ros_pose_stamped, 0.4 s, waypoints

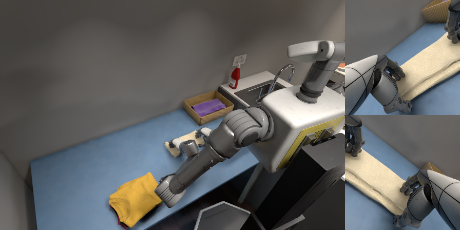R 492 75 24, 15 2 -99, 98 15 16, 60, tips 12 13 134, 25 89 135, 7 89 135, -11 90 132. L 470 263 24, 16 2 -99, -98 -14 -16, 61, tips 12 -12 134, 25 -89 135, 6 -89 136, -11 -91 131. Base. Camera -293 676 1081, 68 -32 -66, -38 -92 5
right_pose: {position: {x: 0.4917, y: 0.0752, z: 0.0239}, orientation: {x: 0.647, y: 0.758, z: 0.060, w: 0.051}}
right_gripper: {position: 0.0605}
right_thumb: {thumb_x: 0.0124, thumb_y: 0.0126, thumb_z: 0.1340}
right_index: {index_x: 0.0246, index_y: 0.0892, index_z: 0.1355}
right_middle: {middle_x: 0.0065, middle_y: 0.0895, middle_z: 0.1353}
right_ring: {ring_x: -0.0112, ring_y: 0.0905, ring_z: 0.1317}
left_pose: {position: {x: 0.4701, y: 0.2627, z: 0.0238}, orientation: {x: -0.755, y: 0.651, z: -0.054, w: 0.059}}
left_gripper: {position: 0.0608}
left_thumb: {thumb_x: 0.0123, thumb_y: -0.0122, thumb_z: 0.1338}
left_index: {index_x: 0.0246, index_y: -0.0891, index_z: 0.1352}
left_middle: {middle_x: 0.0061, middle_y: -0.0893, middle_z: 0.1356}
left_ring: {ring_x: -0.0115, ring_y: -0.0906, ring_z: 0.1314}
base: {forward: 0.0000, left: 0.0000, turn_left: 0.000}

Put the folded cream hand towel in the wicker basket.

right_pose: {position: {x: 0.4917, y: 0.0752, z: 0.0219}, orientation: {x: 0.646, y: 0.760, z: 0.057, w: 0.050}}
right_gripper: {position: 0.0608}
right_thumb: {thumb_x: 0.0121, thumb_y: 0.0121, thumb_z: 0.1339}
right_index: {index_x: 0.0246, index_y: 0.0884, index_z: 0.1355}
right_middle: {middle_x: 0.0066, middle_y: 0.0899, middle_z: 0.1353}
right_ring: {ring_x: -0.0112, ring_y: 0.0903, ring_z: 0.1317}
left_pose: {position: {x: 0.4701, y: 0.2627, z: 0.0218}, orientation: {x: -0.755, y: 0.651, z: -0.054, w: 0.059}}
left_gripper: {position: 0.0609}
left_thumb: {thumb_x: 0.0124, thumb_y: -0.0114, thumb_z: 0.1337}
left_index: {index_x: 0.0243, index_y: -0.0900, index_z: 0.1352}
left_middle: {middle_x: 0.0061, middle_y: -0.0895, middle_z: 0.1356}
left_ring: {ring_x: -0.0115, ring_y: -0.0913, ring_z: 0.1314}
base: {forward: -0.0001, left: -0.0009, turn_left: -0.001}
